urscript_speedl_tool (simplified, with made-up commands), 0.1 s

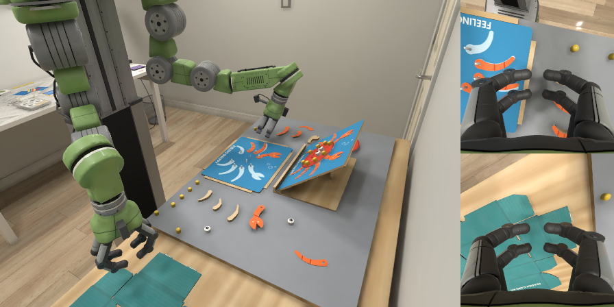R -250 506 409, 0 100 0, 79 0 61, 19, tips 18 -18 131, 18 18 131, -18 18 131, -18 -18 131. L 105 536 1009, -32 94 13, 37 0 93, 16, tips 18 16 131, 18 -16 131, -18 -16 131, -18 16 131. Base. Camera 580, -3 53 85, 100 6 0

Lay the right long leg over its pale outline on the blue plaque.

right: speedl(in_tool([0.000, 0.000, 0.000, 0.00, 0.00, 0.00]), a=5)
right: rq_move(217)
right: set_thumb([0.000, 0.000, 0.000])
right: set_index([0.000, 0.000, 0.000])
right: set_middle([0.000, 0.000, 0.000])
right: set_ring([0.000, 0.000, 0.000])
left: speedl(in_tool([-0.063, 0.037, -0.023, 0.47, 0.03, -1.29]), a=5)
left: rq_move(223)
left: set_thumb([0.000, 0.000, 0.000])
left: set_index([0.000, 0.000, 0.000])
left: set_middle([0.000, 0.000, 0.000])
left: set_ring([0.000, 0.000, 0.000])
set_base([0.000, 0.000, 0.00])
